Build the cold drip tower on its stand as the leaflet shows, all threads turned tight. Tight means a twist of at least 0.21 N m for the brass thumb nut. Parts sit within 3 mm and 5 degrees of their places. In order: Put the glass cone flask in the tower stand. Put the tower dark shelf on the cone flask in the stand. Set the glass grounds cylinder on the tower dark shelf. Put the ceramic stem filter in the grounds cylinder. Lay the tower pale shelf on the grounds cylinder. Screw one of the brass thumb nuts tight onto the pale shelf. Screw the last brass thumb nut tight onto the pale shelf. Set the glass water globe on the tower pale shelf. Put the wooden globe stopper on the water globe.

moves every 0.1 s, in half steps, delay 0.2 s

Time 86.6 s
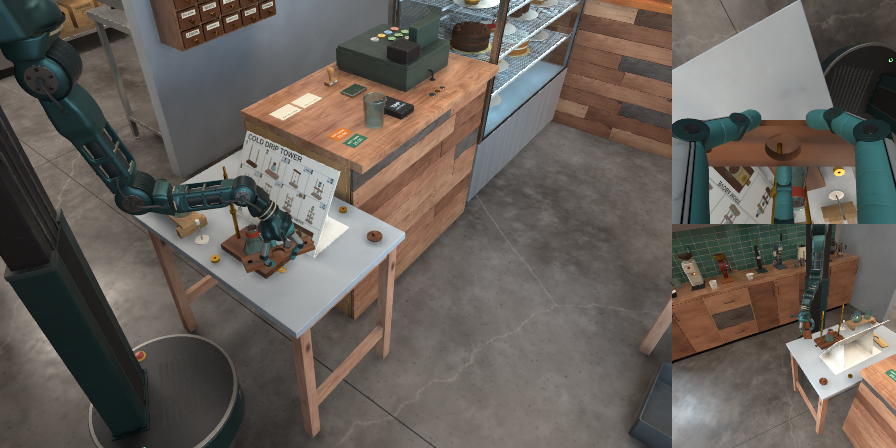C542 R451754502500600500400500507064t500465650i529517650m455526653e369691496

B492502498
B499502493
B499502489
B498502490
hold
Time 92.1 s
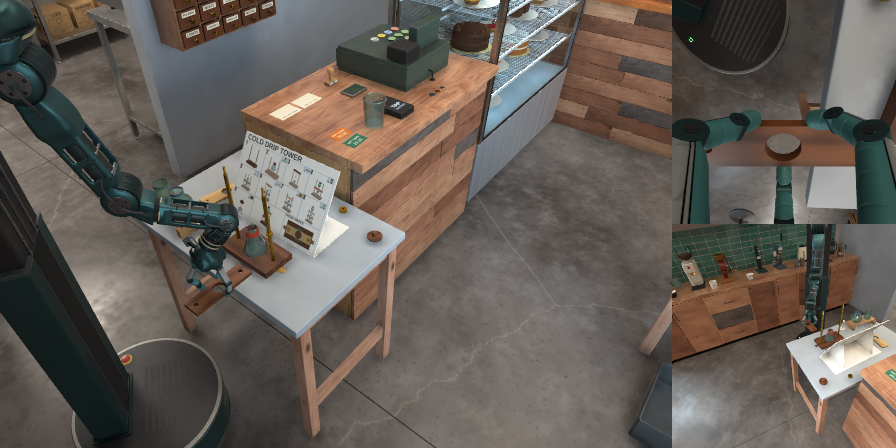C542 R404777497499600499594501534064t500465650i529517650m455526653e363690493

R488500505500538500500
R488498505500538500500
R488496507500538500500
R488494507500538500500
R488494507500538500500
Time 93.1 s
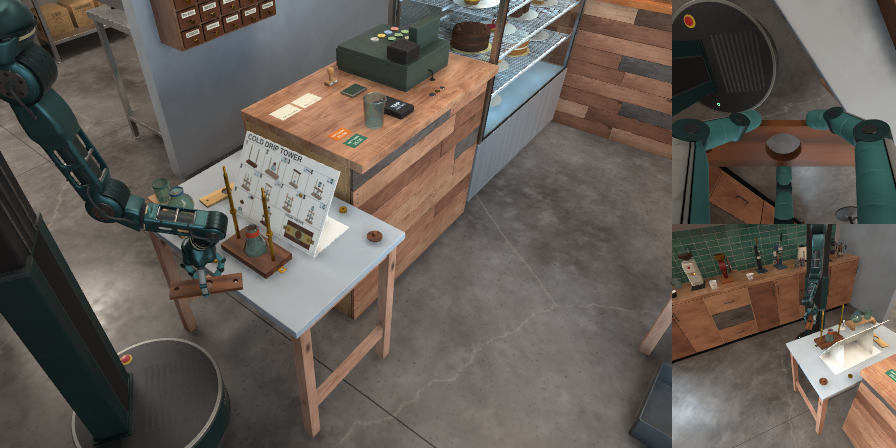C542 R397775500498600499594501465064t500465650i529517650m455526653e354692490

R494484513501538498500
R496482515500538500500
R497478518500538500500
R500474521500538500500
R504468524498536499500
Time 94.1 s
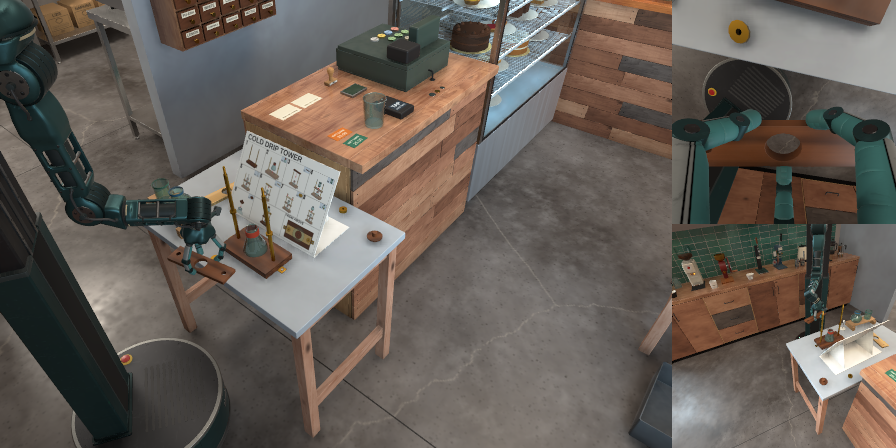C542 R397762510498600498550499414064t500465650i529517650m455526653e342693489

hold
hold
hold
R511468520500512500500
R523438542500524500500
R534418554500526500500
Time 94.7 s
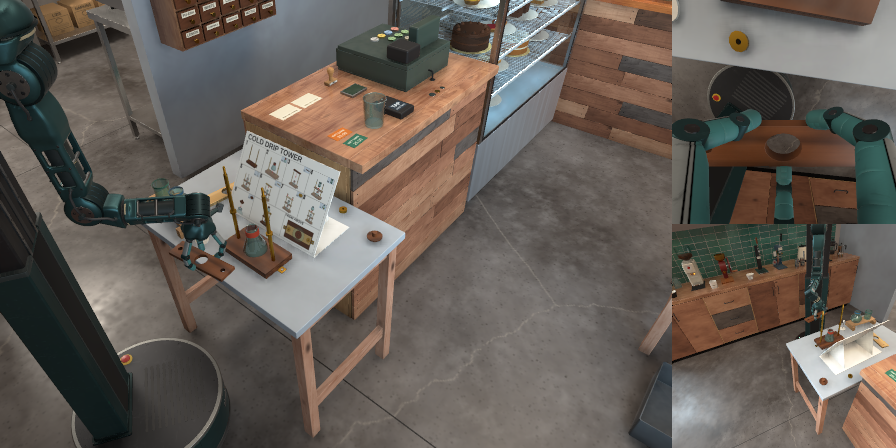C542 R397761511498600498547499412064t500465650i529517650m455526653e341693489

R540414555500518500500
R544410556500510500500
R547412555
R547414555499500502500
R548414556
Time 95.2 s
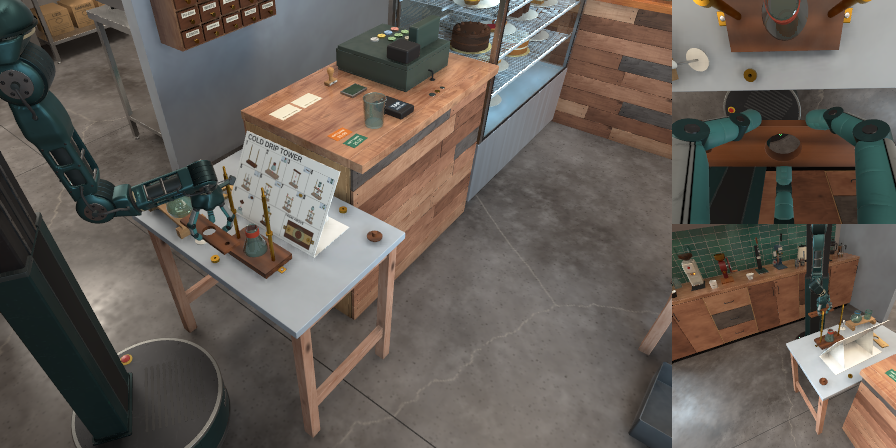C542 R406741524498600498532499405064t500465650i529517650m455526653e349692492

R548416556500498500500
R550418558
R550424558500498500500
R550432556
R542456548
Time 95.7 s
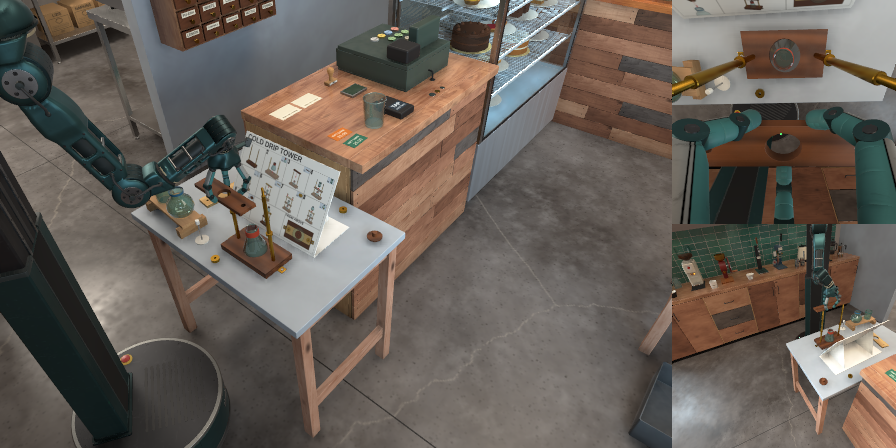C542 R418718539498600498532499405064t500465650i529517650m455526653e369687501

R531480536502498501500
R519506522
R511520512
R503518503
hold
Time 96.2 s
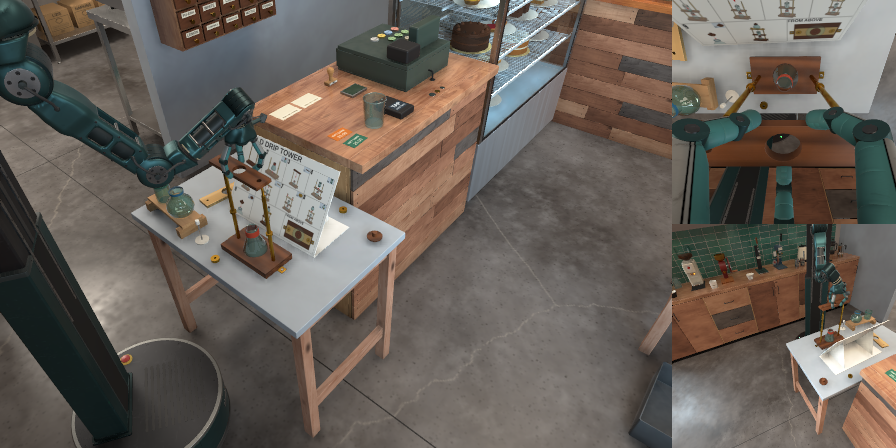C542 R428709550497600498534499406064t500465650i529517650m455526653e381679509

hold
R500500500
hold
R500504500498500499500
R501508498
R501510498
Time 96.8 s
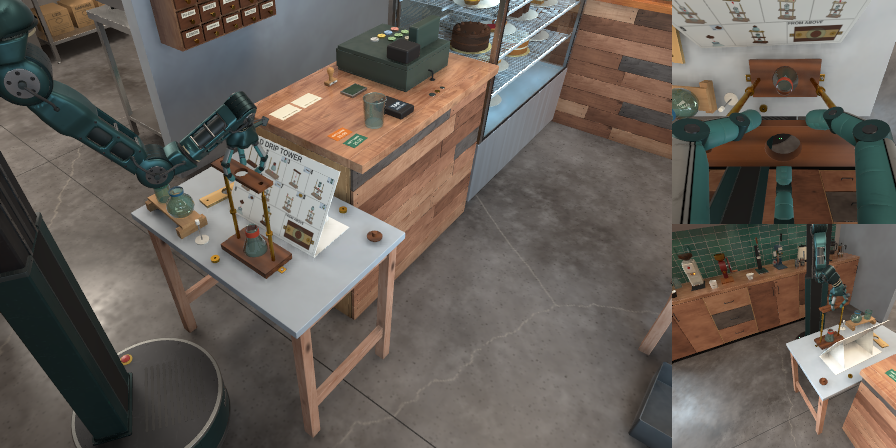C542 R429712551498600498534499406064t500465650i529517650m455526653e381679509

R501510498
R500510500
R500510500
R500510500
R500510500
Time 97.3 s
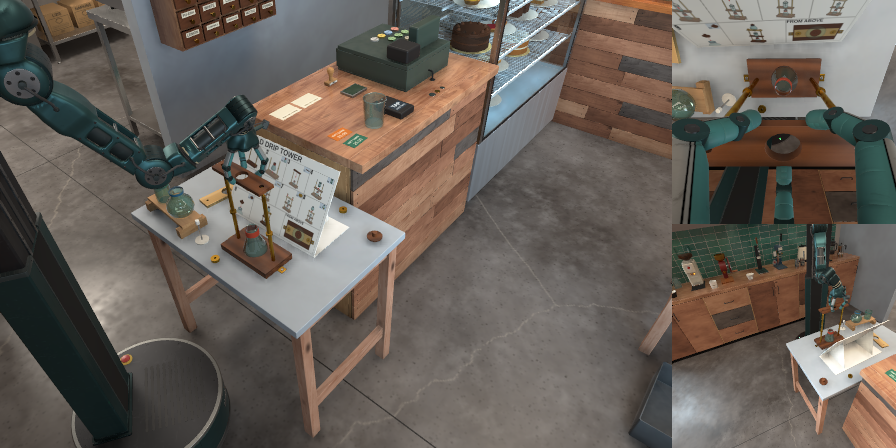C542 R429715551498600497533498406064t500465650i529517650m455526653e380680509

R500510500
R500510500
R500510500
R500510500
R500510500
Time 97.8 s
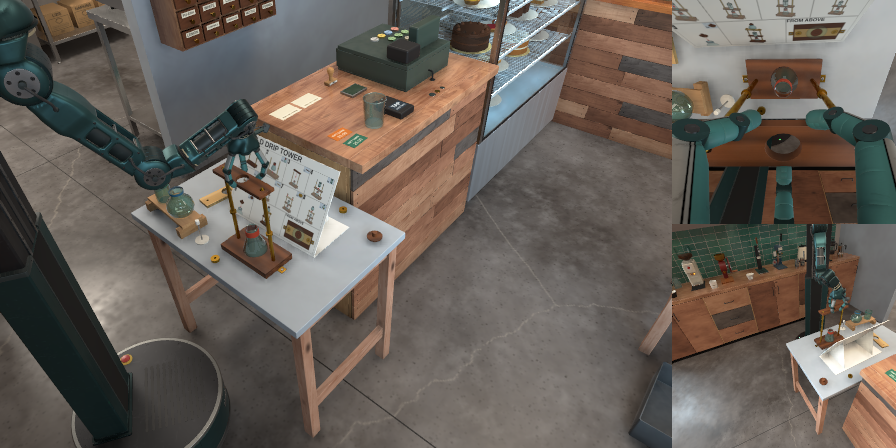C542 R429717551498600497534498406064t500465650i529517650m455526653e380680508

R500512500
R500512500
R500510500
R500510500
R500510500
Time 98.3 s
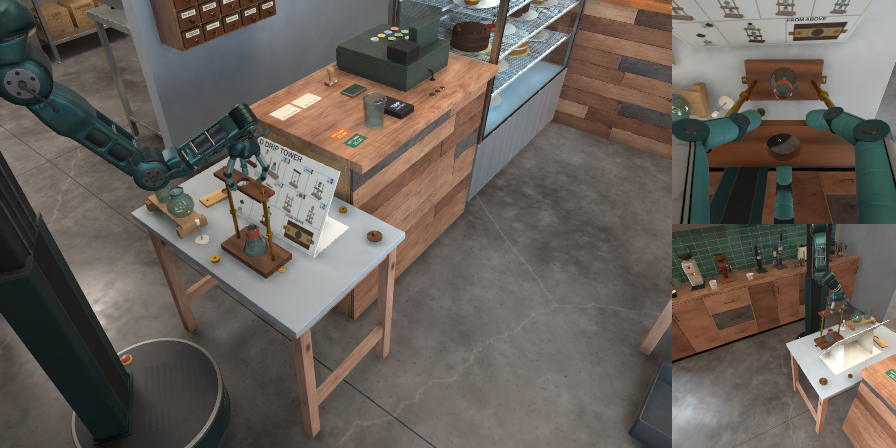C542 R429721551498600497534498406063t500465650i529517650m455526653e379681508

R500510500
R500510500
hold
hold
hold
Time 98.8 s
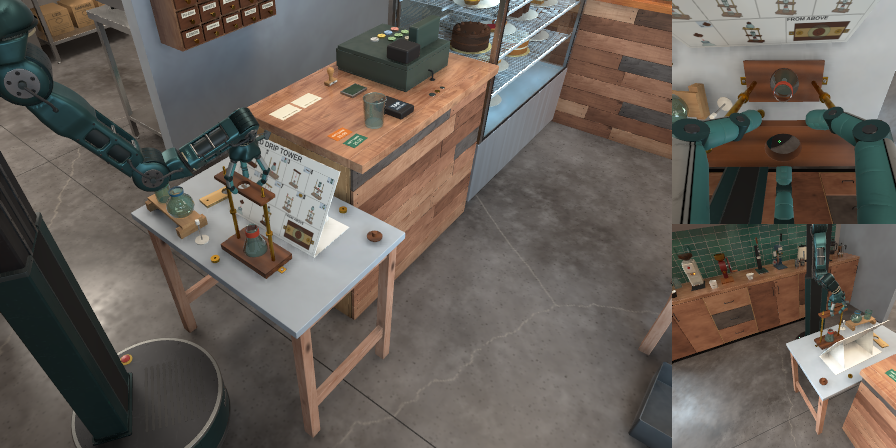C542 R429723551498600497534498406063t500465650i529517650m455526653e378681508

R500518500
R500540500
R500556500
R500560500
R500562500
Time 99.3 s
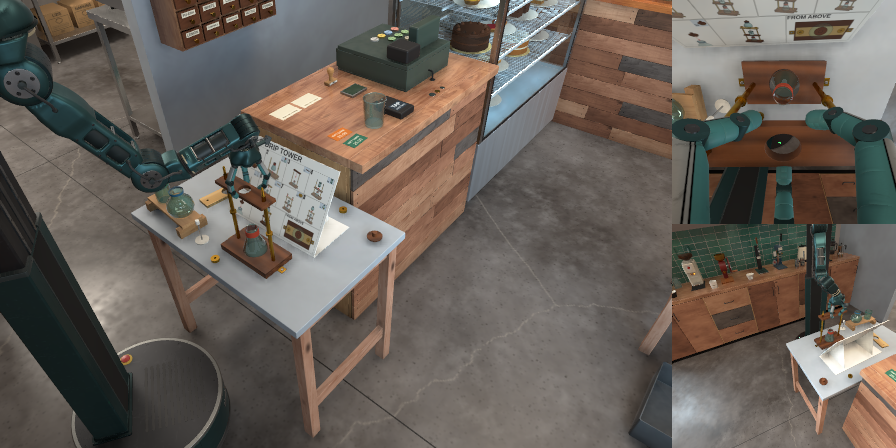C542 R429729551498600497534498406063t500466650i529517650m455526653e378682508

R500564500
R500564500
R501562498
R501558498
R500552500
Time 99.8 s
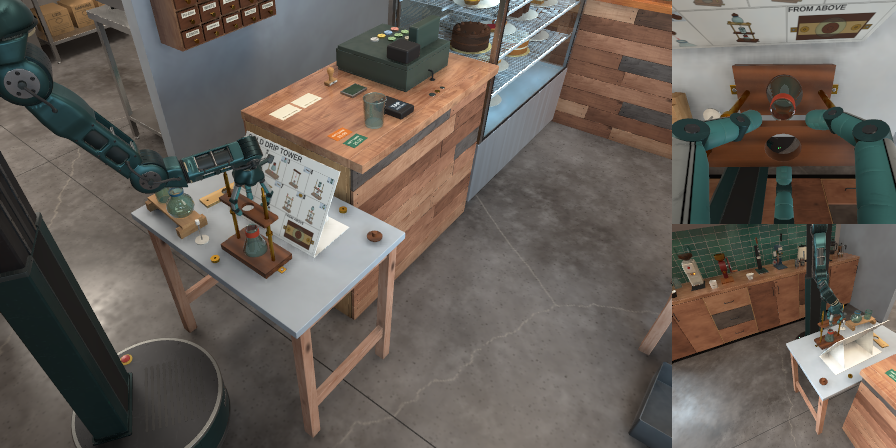C542 R429746551497600497534498406063t500466650i529517650m455526653e377682507

R500540500
R500524500
R500510500
hold
hold
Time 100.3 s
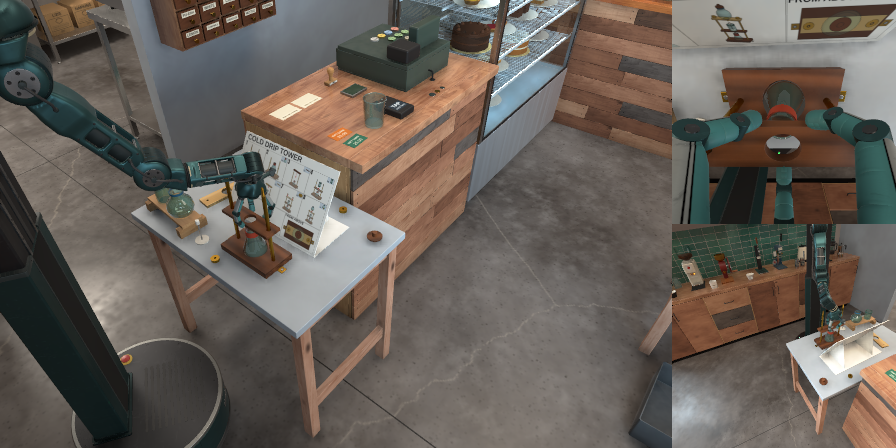C542 R429756550498600497534498406063t500466650i529517650m455526653e379681508

Rt500505499i490494497m519489497
Rt500502500i497498500m507496500
R500500500t500499500i501500500m499500500
R500496500t500498500i501501500
R498484499t500498500i502501500m499500500
R498466499t500497500i502501500m499501500
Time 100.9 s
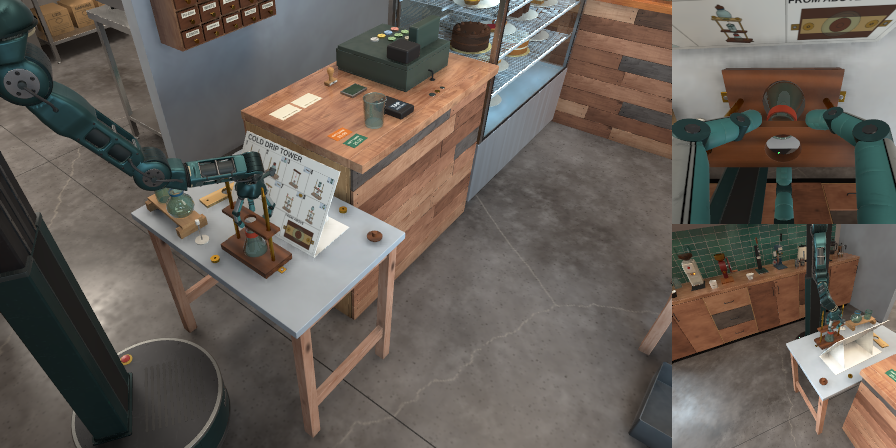C542 R429756551498600497534498406065t500466650i529517651m453527653e379681508

R500442500t500492500i507504500m496502500
R500426500t500484501i515509501m492505500
R500424500t500485502m494504500
R498436499m497502500
R500462500501500498500i505503501m501499500
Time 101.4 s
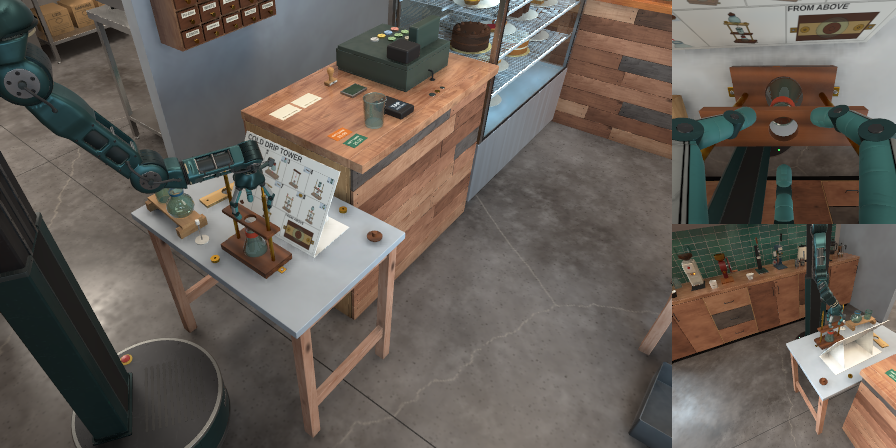C542 R429745551498600498534498406079t500457651i536521651m449529653e377682507

R500486500504500495500m503498500
R498494499506500493500t500499500m504498500
R498486499506500493500m504497499
R493466502504500493500m504497500
R488442507504500493500
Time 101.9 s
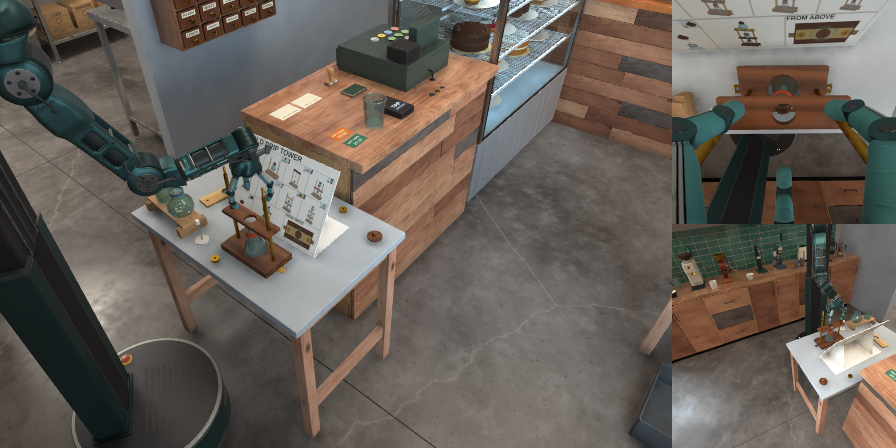C542 R429736551501600500534500406095t500447652i547527652m448530653e375683506

R472424517509500490500m502499500
R455418527515502485500
R439424537520502481500
R428434542524502480500
R423450544528500483500
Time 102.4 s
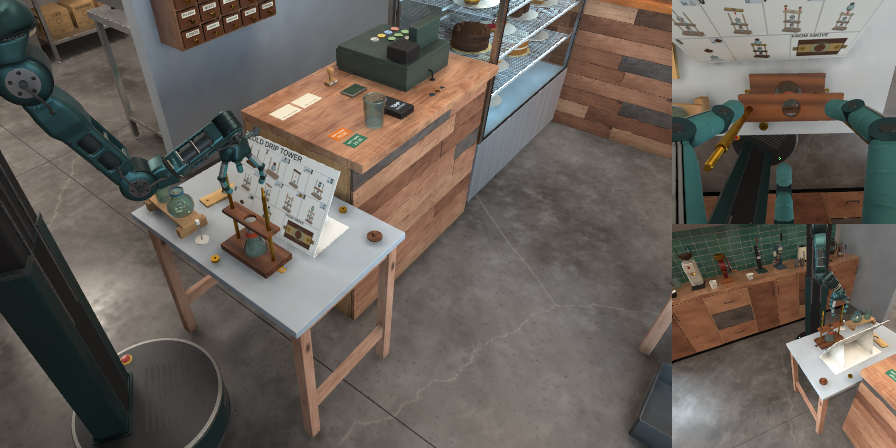C542 R424720554511599508533504406092t500446652i547527652m453527652e368686504

R418470547527498487500
R415492550523496492500
R412512552518496495500
R412528552515494498500
R415542550511494499500
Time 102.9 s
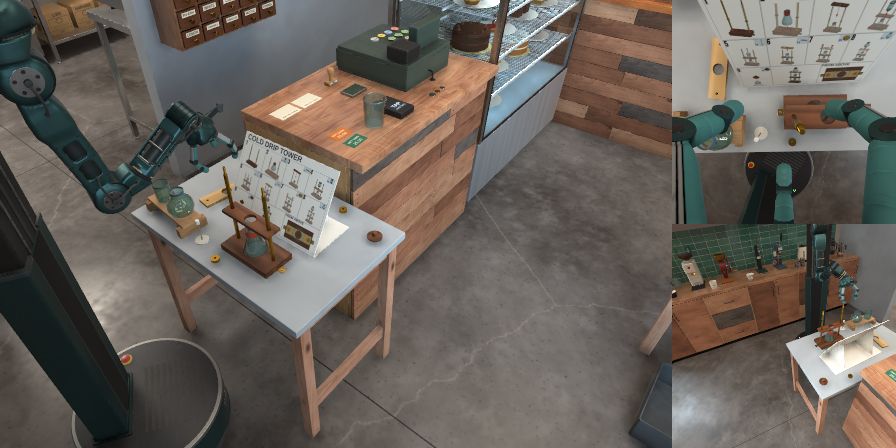C542 R404709567524592529535520408092t500446652i547527652m453527652e351692498

R417550549508492502500
R420556548505492504500
R422558546503492505500
R422558546500492506500
R420556548500490508500
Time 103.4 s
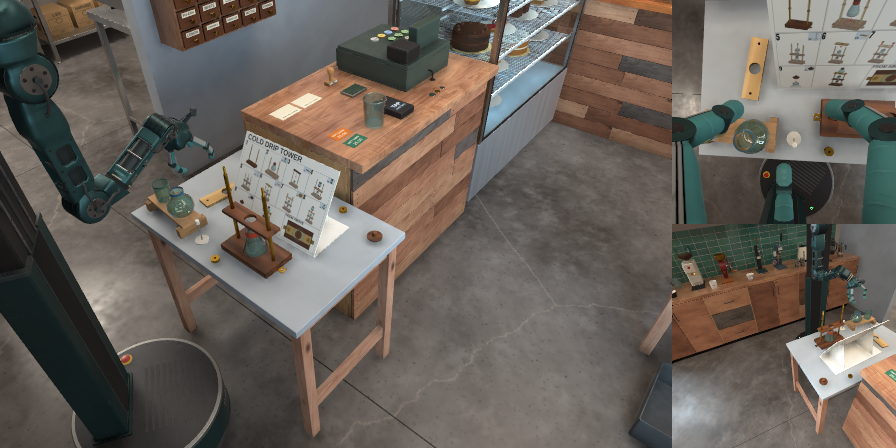C542 R381720580522590538540527413092t500446652i547527652m453527652e340693491

R422556548497490510500
R422558548495490511500
R424558549492488512500
R424558547490488512500
R424558547488490511500
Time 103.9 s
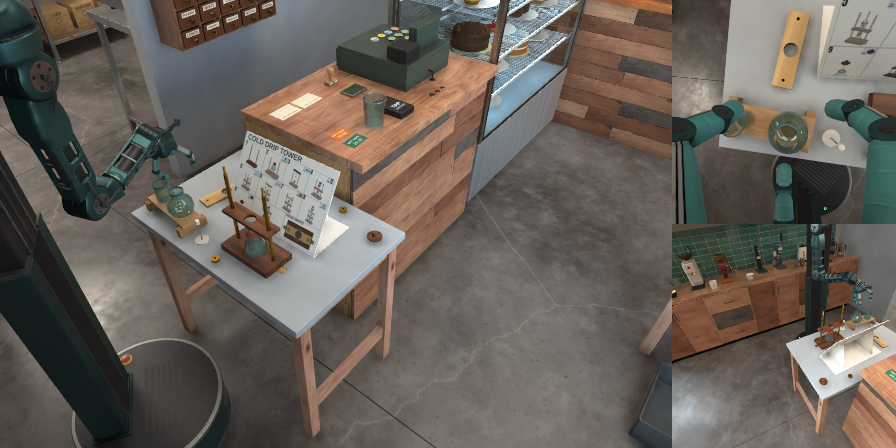C542 R360735593513592538545528415092t500446652i547527652m453527652e340693493

R427560545489490509500
R434560541490490507500
R451552532492492506500
R469540520494496505500
R487522509
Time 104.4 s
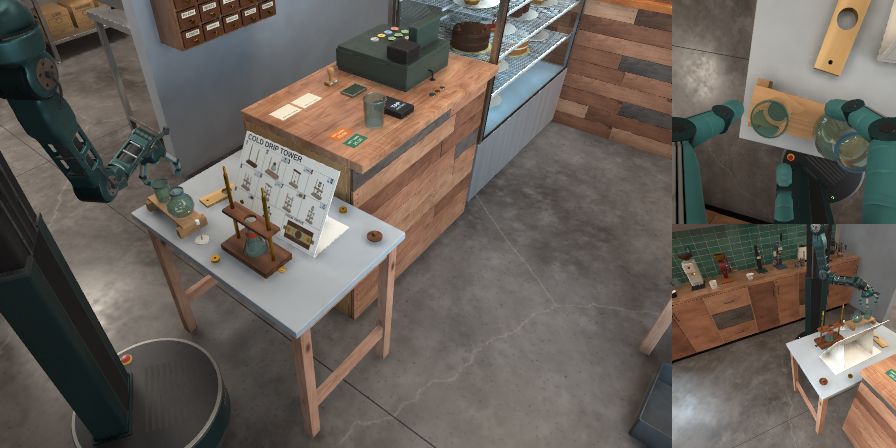C542 R340751605502596529551524417092t500446652i547527652m453527652e341691508

R496506501
hold
hold
R501516498t500503500i498499500m503499500
R498536499502498501500t500505500i496498500m504497500
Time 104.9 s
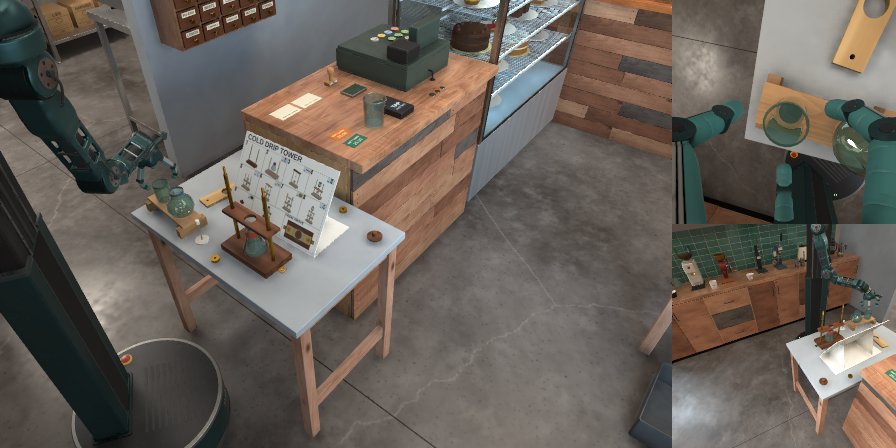C542 R336757607500596526552523417092t500446652i547527652m453527652e341690514

R496548501
R498550501i496498500m504498500
R499542502t500509499i489493499m511494499
R500530500t500500501i499499500m501500500
R500514500t500499500
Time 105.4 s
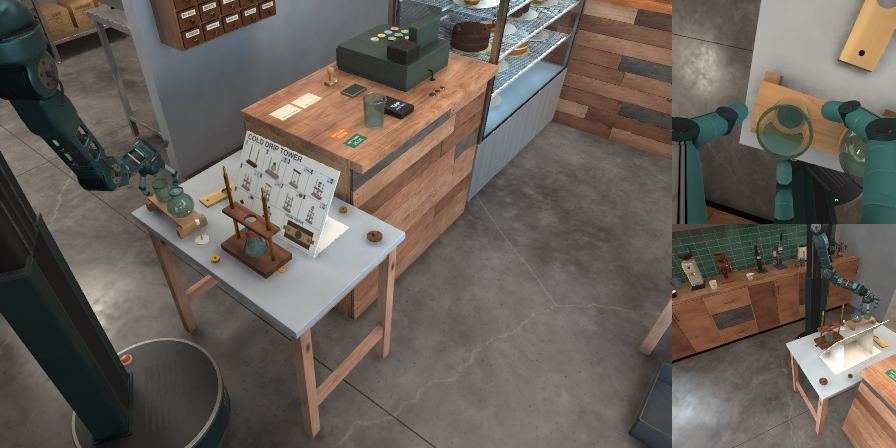C542 R336766607499596527552524418083t500451652i544525653m457525652e341689517

hold
Rt500498500
hold
Rt500503500i497499500m503499500
Rt500505500i496497500m504498500
Rt500505500
Rt500505500i496497500m504498500
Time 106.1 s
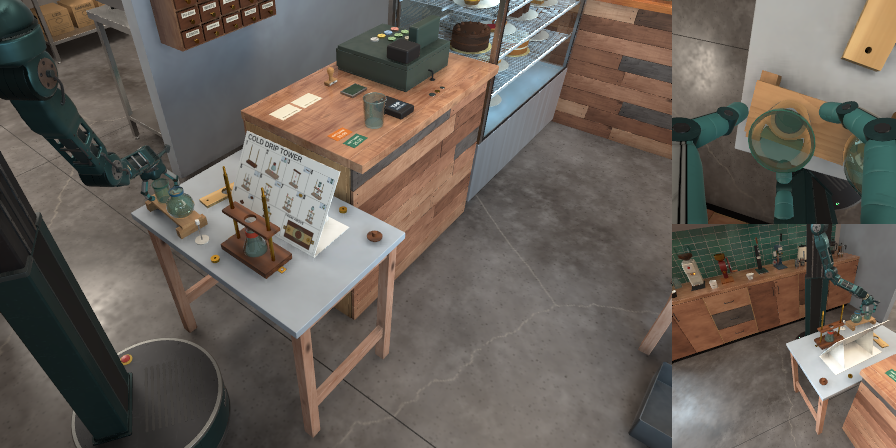C542 R336770607499596527552524418081t500451653i542524652m458524652e341688519

Rt500505500i496497500m504498500
Rt500505500i496497500m504498500
Rt500505500i496497500m504498500
Rt500505500i496497500m504497500
Rt500505500i495497500m504497500
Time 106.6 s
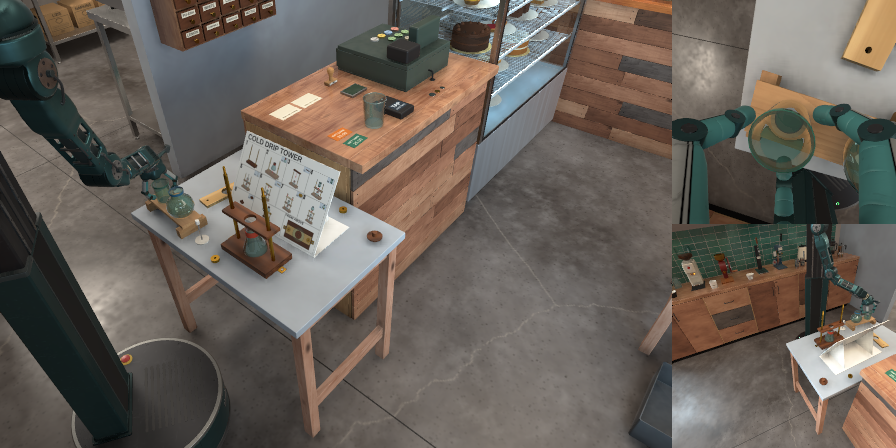C542 R336770607499596527552524418066t500459653i536521653m464521652e341688519

Rt500505500i495497500m504497500
Rt500500499i499500500m504497500
Rt500503499i497498499m502499499
Rt500507498i492495497m507496498
Rt500512497i486492495m512493496
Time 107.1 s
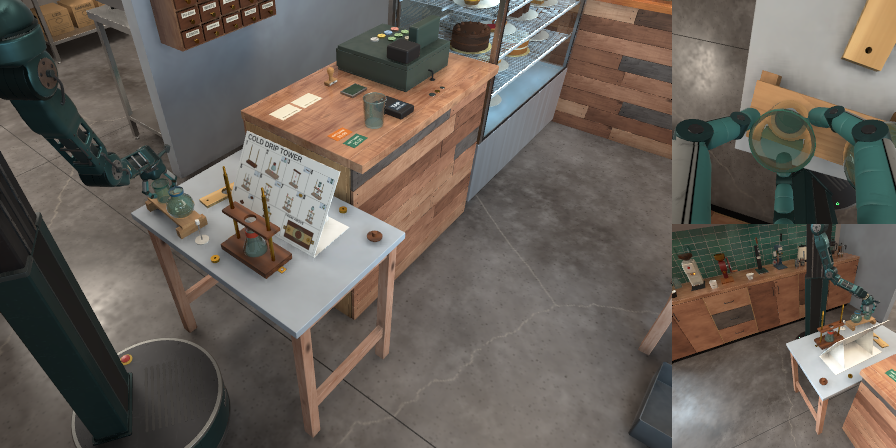C542 R336770607499596527552524418057t500463653i532519653m468518653e341688519

Rt500513497i485491495m514492496
Rm514492495
hold
hold
R500484500
R500464500
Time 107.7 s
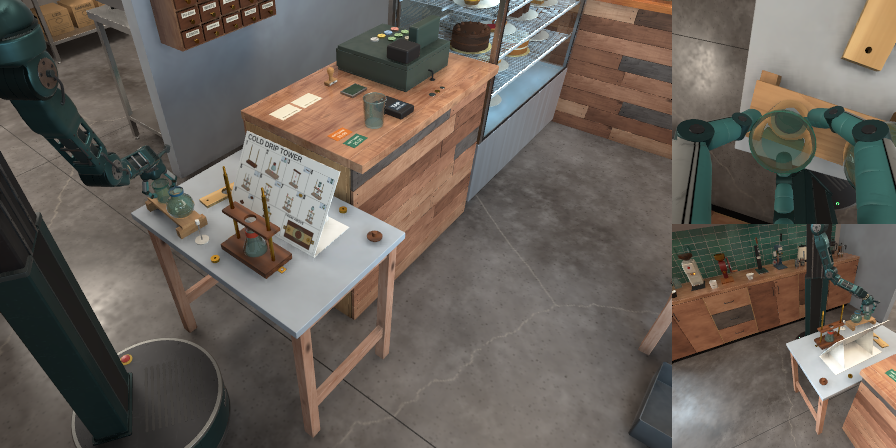C542 R336770607499596527552524418054t500465652i531518652m469518652e341688519

R502440501
R503420497
R512404489500504500500
R522398481500506500500
R534402470500508500500
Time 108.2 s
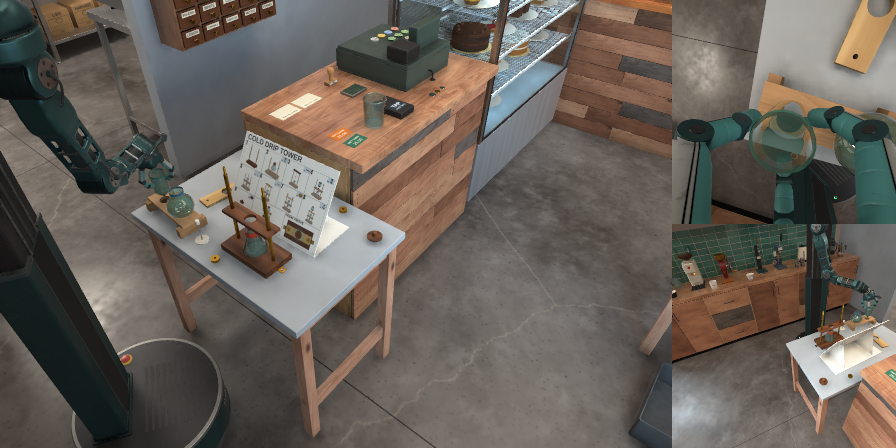C542 R336756607499596527552524418054t500466652i531518652m469518652e341690513

R545408461500512500500
R556422450500516500500
R564434444500516500500
R569448435500518500500
R572458429501520498500
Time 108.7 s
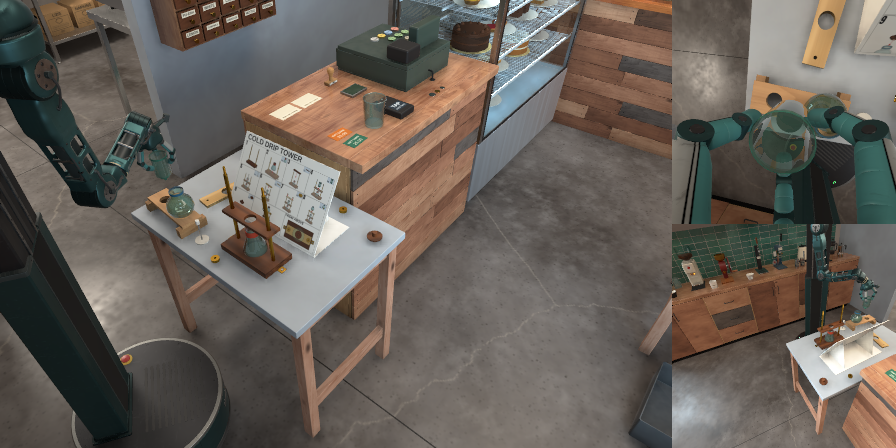C542 R347732597502596528543524413054t500466652i531518652m469518652e341692503

R572468423499522498500
R573476421498524499500
R573484421498524499500
R571490419501524498500
R569494418501524498500
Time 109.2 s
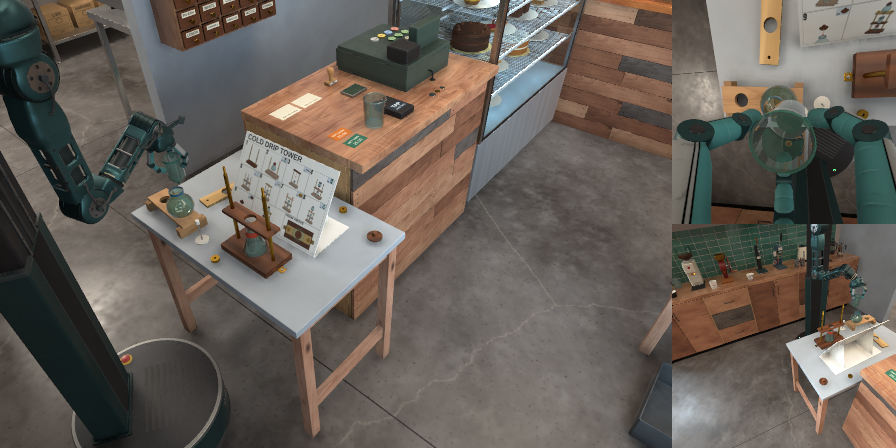C542 R366723577507596526525524406054t500466652i531518652m469518652e339693490

R570498416498524499500
R574500417498524499500
R575504420499526498500
R580506425501528498500
R582508432500528500500
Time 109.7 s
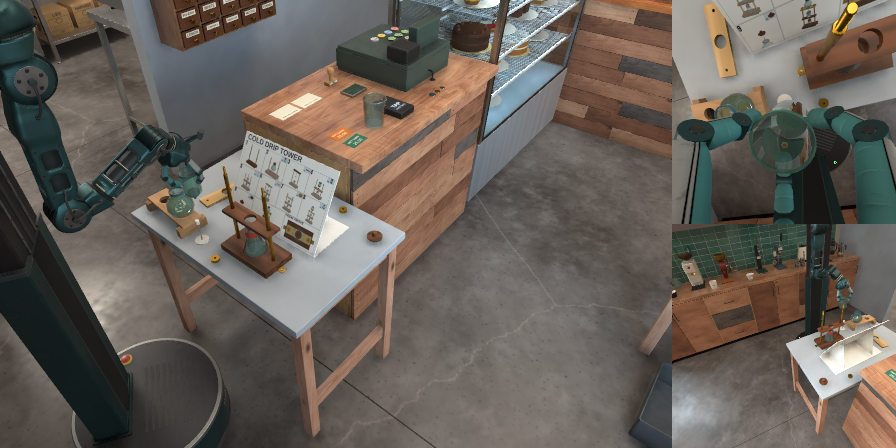C542 R385722555513596524504524403054t500466652i531518652m469518652e332693483

R586510446498530499500
R588514461498530499500
R584516485499528498500
R576518505499526498500
R574524525498526499500
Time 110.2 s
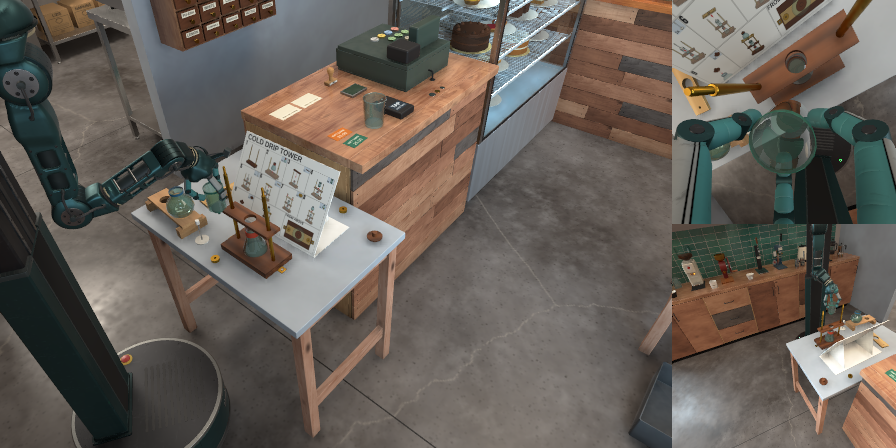C542 R407725540518596520479524405054t500466652i531518652m469518652e333693487

R573530536498526499500m514493495
R556530531501520498500m514493495
R536526521501512498500m514493495
R516516509501506498500m514493495
Rm514493495
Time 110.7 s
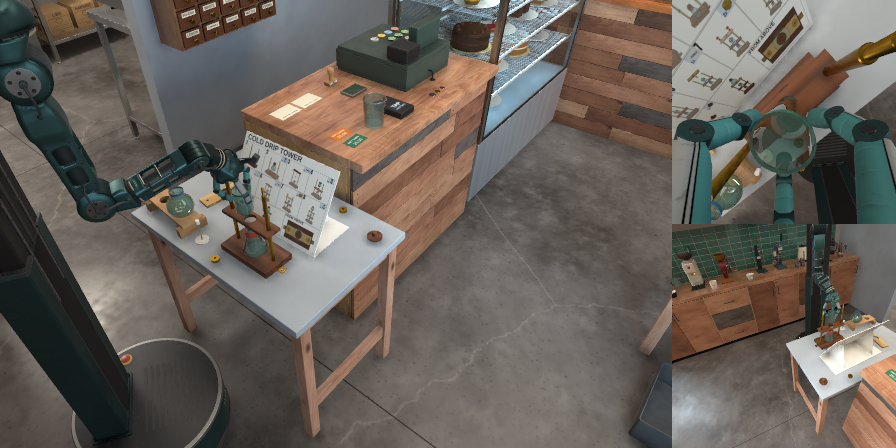C542 R424732546522596515459523412054t500466652i531518652m469518652e346693493

Rm515493496
Rm515493496
Rm515493495
R501500502m515493495
R501500502m515493495
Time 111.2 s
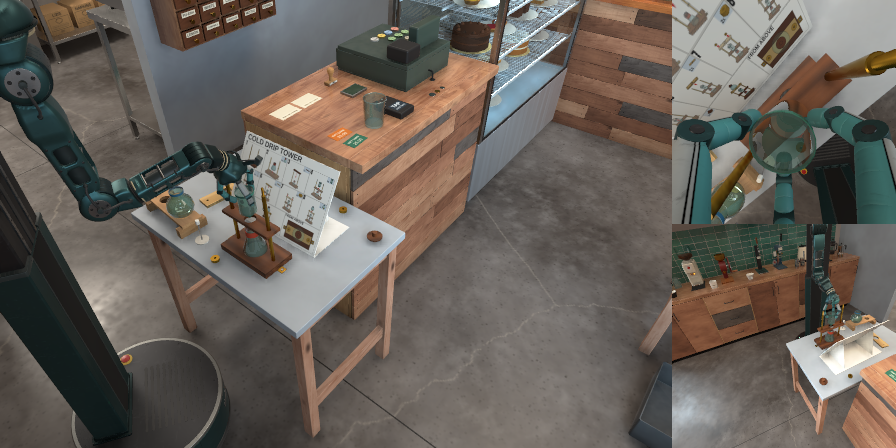C542 R426734547523596514458523412054t500466652i531518652m469518652e347693493

R501504502m515493495
R499508502m515493495
R499510502m515494495
R500512500m515494495
R500510500m515494495
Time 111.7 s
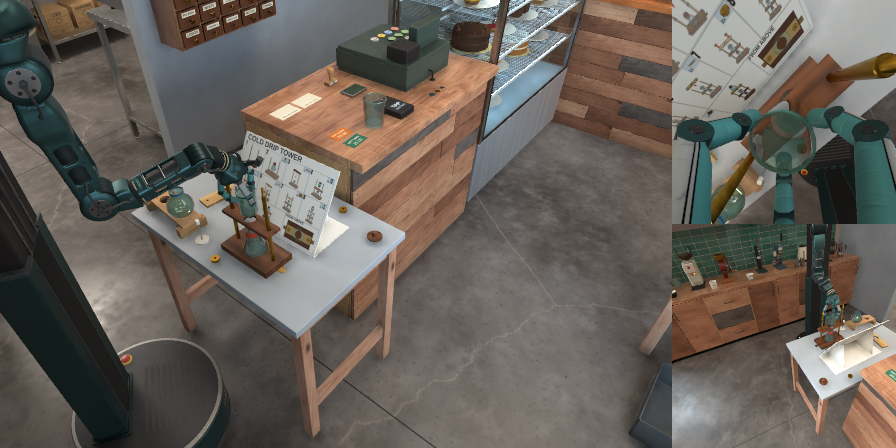C542 R426735547523596515458523412054t500466652i531518652m469518652e347693493

R500510500m515494495
R500510500m515494495
R498510499m515494495
R500510500m515494495
R500510500m515494495
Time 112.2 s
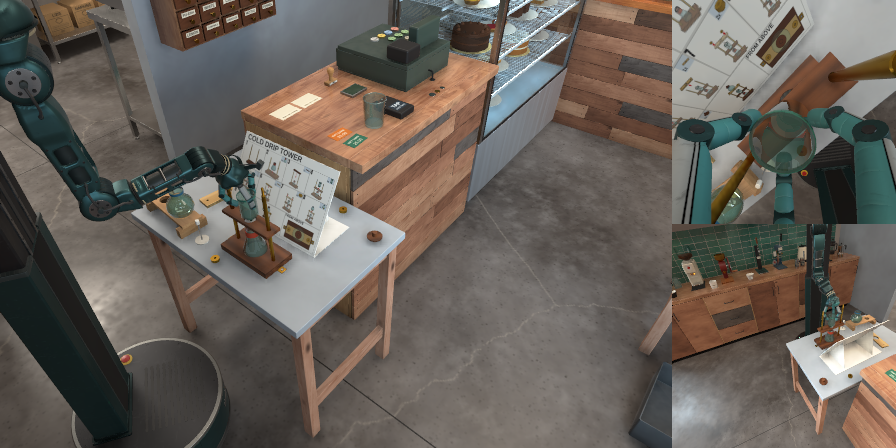C542 R426738547523596514458523412054t500466652i531518652m469518652e347693493

R500510500m515494495
R500510500m515494495
R500510500i485492496m515494495
R500510500i485492496m515494495
R500510500i485492496m515494495
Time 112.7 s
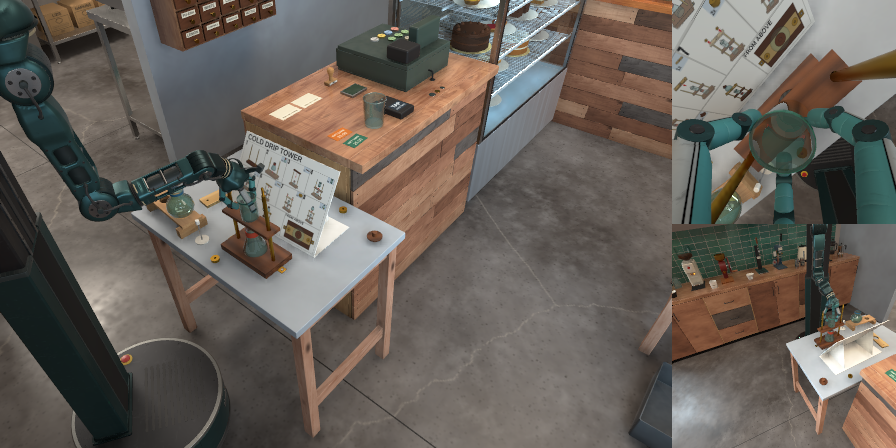C542 R426741547523596514458523412054t500466652i531518652m469518652e347693493

R498508499i485492495m515494495
R500504500i485492495m515494495
Ri485492495m515494495
Ri485492495m515494495
Ri485492495m515494495
Rt500507498i490495497m510496497
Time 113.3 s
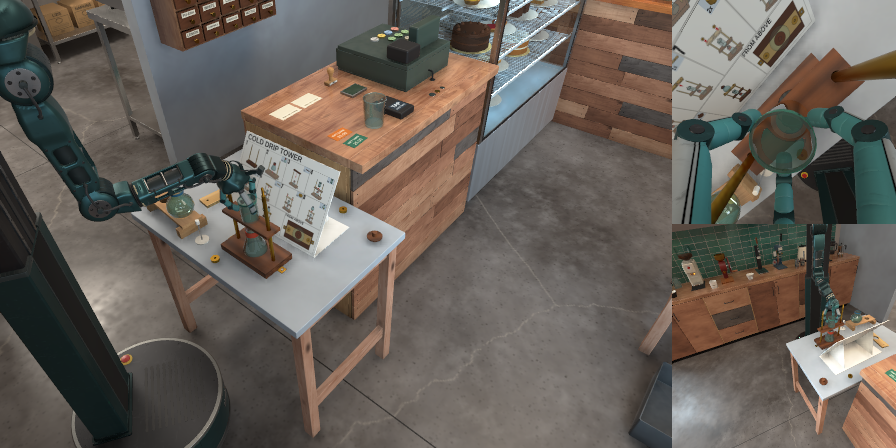C542 R426743547523596515458523412055t500465653i531518653m469518652e347693493

Rt500502500i498499500m502499500
Rt500499500i501500500m499500500
R498500499t500499500i501501500m499501500
R498492499t500498500i502501500m498501500
R498472499t500498500i502501500m498501500
R498452499t500492500i505503500m494503500
R498446499t500491500i506504500m494504500
R499454498
R499474498t500497500
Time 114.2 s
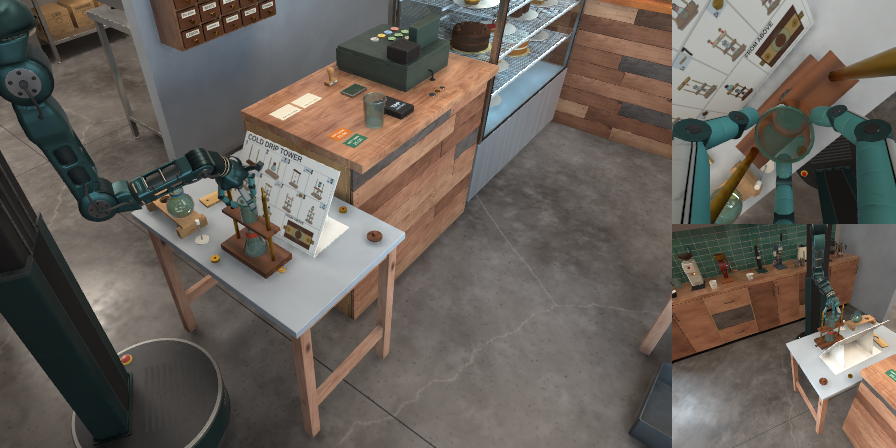C542 R426737547523596515458523412062t500461653i535520653m466520652e346693493

R500492500
hold
hold
R482494489500492500500t500504500i496498500m503498501
R461488476502486499500t500510500i491495500m508495501
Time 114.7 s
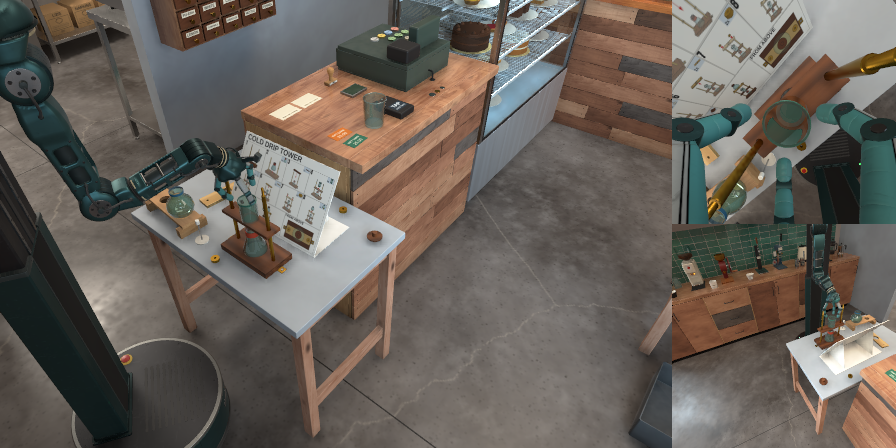C542 R425731547523596514458523412074t500454653i539523653m461523652e347693493

R441484466504482499500t500512500i489494500m510494500
R431482464504478501500t500513500i489494500m511494500
R433488472502476501500t500512500i489494500m511494500
R437500488498476499500t500504499i495497499m505497499
R435514510496476501500t500502500i498499500m502499500
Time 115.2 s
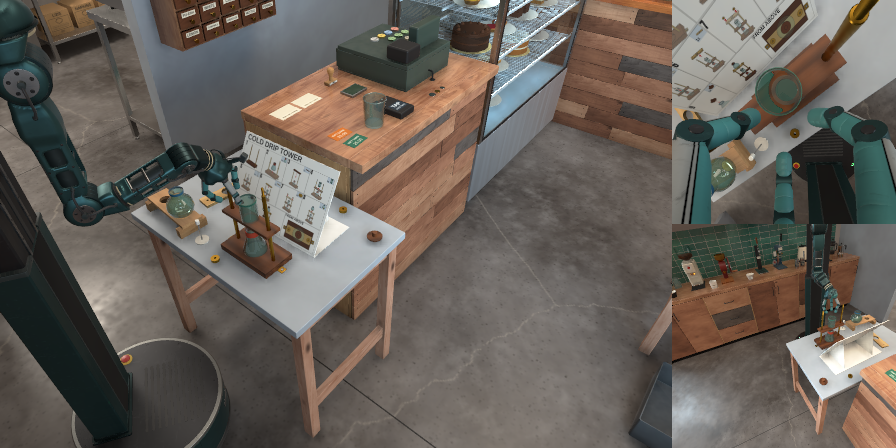C542 R414728541521596520470526408052t500466653i530517653m470517653e338693489

R432524526493472502500t500501500i499499500m501499500
R431536543491470502500t500506499i494496498m506496498
R433546553489470501500t500502500i498499500m502499500
R435556560487474502500t500503499i496498499m504498499
R441560560488478505500t500500501i501500501m499500501
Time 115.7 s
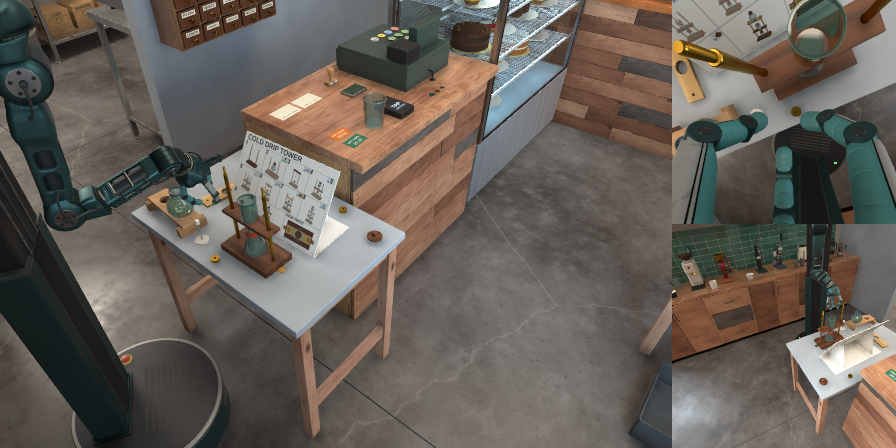C542 R397732545516597520493521403037t500473653i524514653m476514653e329692484

R448568556487484511500
R456576552485490515500t500499500
R466582546483498514500
R473580536484504512500
R483566524489504509500
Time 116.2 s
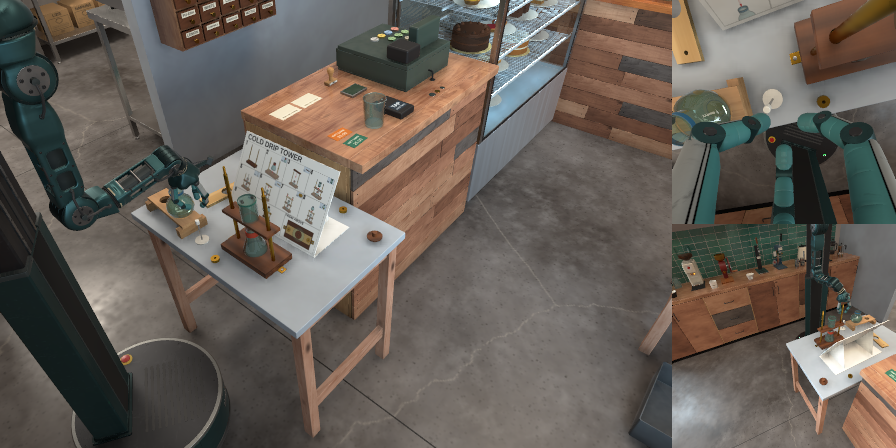C542 R381749559507599509509508401033t500475653i522513653m478513652e336693486

R490548514494502507500
R496526505
hold
hold
hold
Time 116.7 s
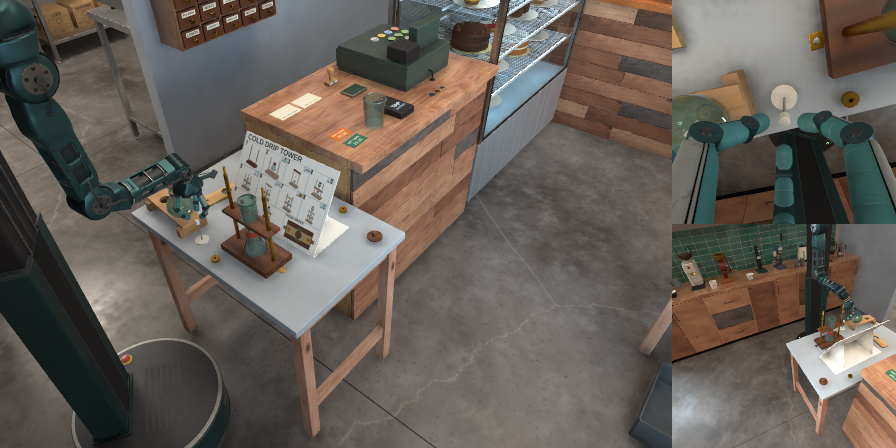C542 R377765565500600499507499400034t500474652i522513653m478513653e342693494

R499518498500502500500
R497538495
R499542498500502500500
R501532498
R500516500
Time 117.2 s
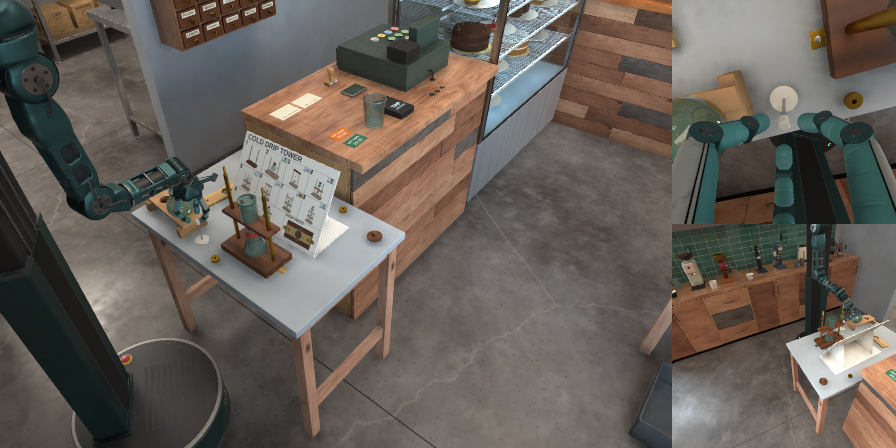C542 R377769564500600500506500400034t500474652i522513653m478513653e342693494

R500506500
hold
hold
Rt500502500i497498500m503499500
Rt500504500i495497500m505497500
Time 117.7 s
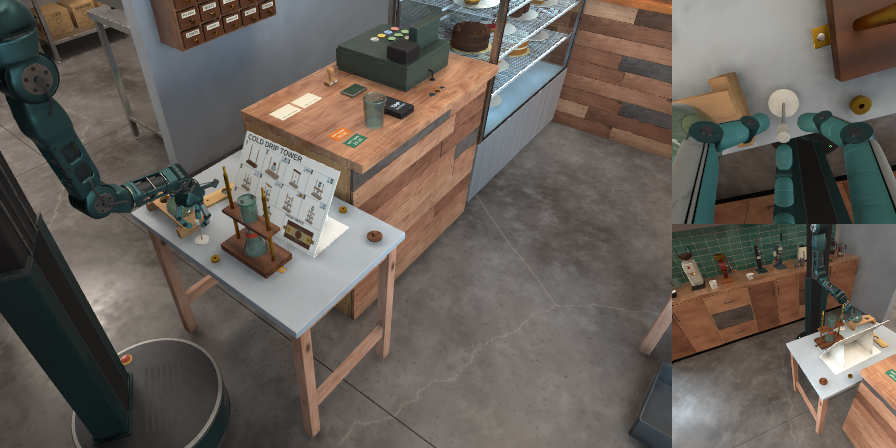C542 R377773564500600500506500400034t500474652i522513653m478513653e343693495

hold
Rt500504500i495497500m505497500
Rt500504500i495497500m505497500
Rt500504500i495497500m505497500
Rt500504501i495497500m505497500
Rt500504501i495497500m505497500
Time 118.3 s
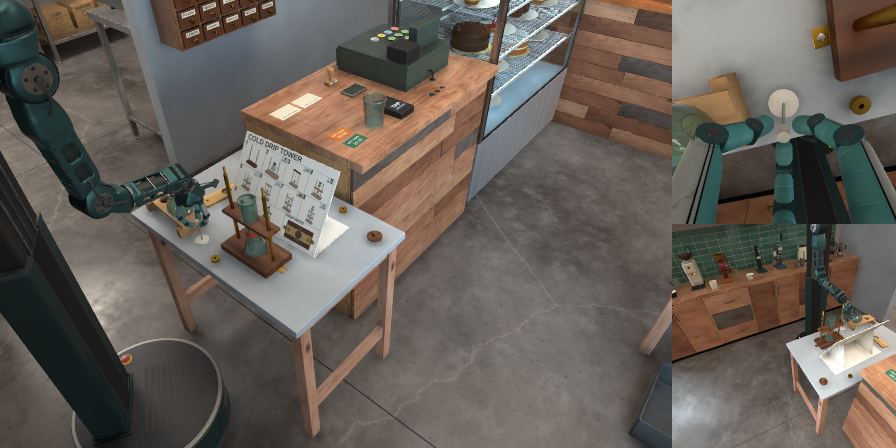C542 R377773564500600500506500400021t500480652i516509653m484509653e343693495

Rt500505500i495497500m505497500
Rt500506499i499499499m501499499
Rt500502499i497498498m503498498
R500500500t500505498i493496496m507496496
Rt500507496i488493494m512493494
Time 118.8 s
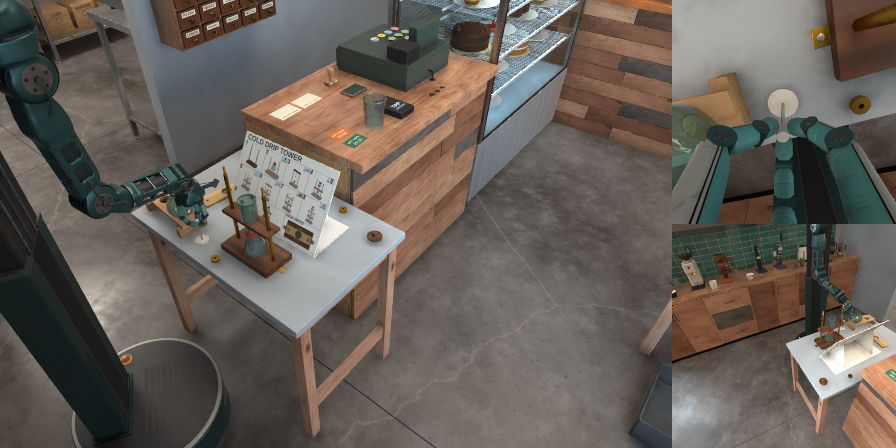C542 R377773564500600500506500400011t500485653i511506654m489507654e343693495

Rt500509496i487493493m513493493
Rt500509495
hold
hold
R500484500
